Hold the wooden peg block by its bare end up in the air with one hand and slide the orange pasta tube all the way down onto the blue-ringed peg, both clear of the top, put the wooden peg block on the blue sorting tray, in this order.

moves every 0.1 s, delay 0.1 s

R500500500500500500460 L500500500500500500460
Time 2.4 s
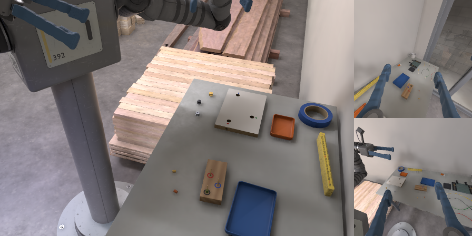C541 R447575400587550504508495400124e350591342 L524577435510529405401497489124e538627539

R506510498501502503460 L501509497502501500500
R515525493503506507460 L502524492504503499500
R525541489504509512500 L503539487507505499500
R531552486505511514460 L504550483508505499500
R534558485505512515460 L503555481508506499500
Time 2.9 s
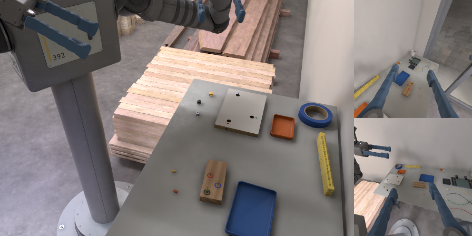C541 R452583397583556501503498400079e353591342 L525585432507533406400498492084e537630539

R535561484505513515460 L503558481508506499500
R535563484505513515465 L504559481509506499500
R535563485505513515500 L504560481509505499500e490518501
R535563485505513516500 L503560480509505499500
R535563484505513516500 L503560480509505499500
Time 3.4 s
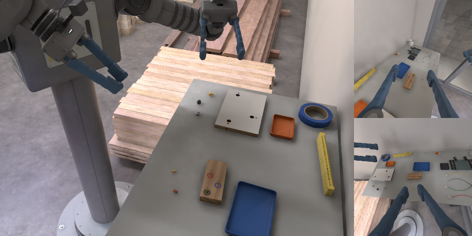C541 R466606391569572494486505401026e366593342 L526608424500544410400500500084e532638541

R534564485505512516500 L503560480509506499500
R533564485505512515500 L503559480509506499500
R533565485505512515500 L503560480509506499500e496510494
R533565486505513515500 L503560481509506499500e497511491
R532565486505513515500 L502560481509506499500
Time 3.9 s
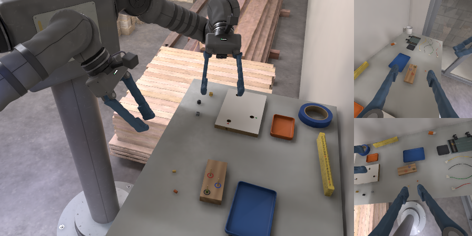C541 R479631385550586490468507405026e381598343 L527631416493555416400501508084e530643540

R531566487505513515500 L502559481509506498500
R529566487505512515500 L501559480508505498500
R527567488505512515500 L501559480508505499500
R525567488505512515500e538527521 L500559480509505499500
R523568489505512515500 L499557481509506499500
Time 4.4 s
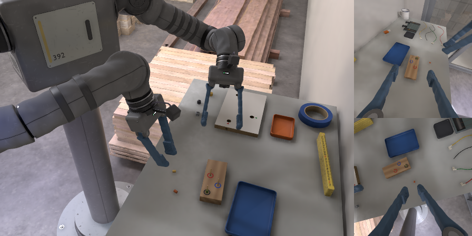C541 R491657380529595490452506413026e397606349 L528655408488564424401501516084e529647534

R519563491505513515500 L499552483509506498500e499511477
R513556494505513514500 L498544486509506499500
R507540497504510511500 L498532490507504499500
R503524499 L498518494
R501510500501503503500 L499508497502501499500
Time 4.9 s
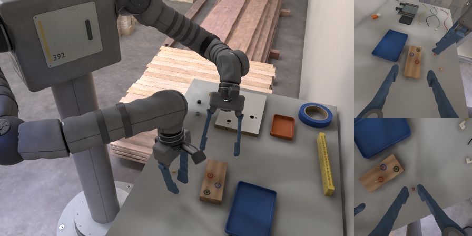C541 R497679377508599494438501422026e411615358 L527673402483572433403500524084e529651526

hold
hold
hold
R500501500500500500486 L500501500500500500490
R500507500 L499506498
R499513501500501500500 L498512495
